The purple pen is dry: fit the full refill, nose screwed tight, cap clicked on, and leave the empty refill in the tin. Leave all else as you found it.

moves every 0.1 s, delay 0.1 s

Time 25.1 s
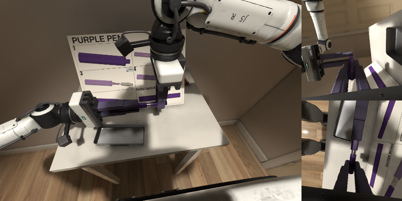C550 R512580309500600501484499599015e586527307 L493578306599500516500600500015e377566239 E492550

R533517494e534507486 L500500500503500500500
R526530485 L500500500519500502500
R519540477 L500500500535500505500
R516544475 L500500500542500506500
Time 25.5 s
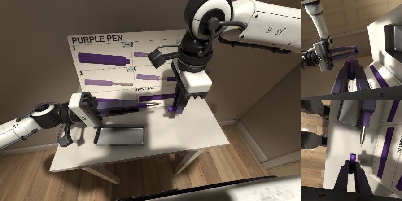C550 R526588306499600501484499599015e601530301 L493578306599500516498599513015e377568239 E492550

R514542478 L500499500543500506500e503509496
R509536486 L500500500543500506500
R504528494 L500500500543500506500
R501516498 L500500500543500506500
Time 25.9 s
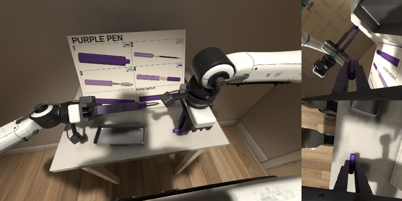C550 R532606297500600501484499599015e607539298 L493578306599500516488570571015e379572237 E492550

R500507500500500500510 L501500500540500505500
R500502500500500500507 L500500500525500503500
hold
L500500500
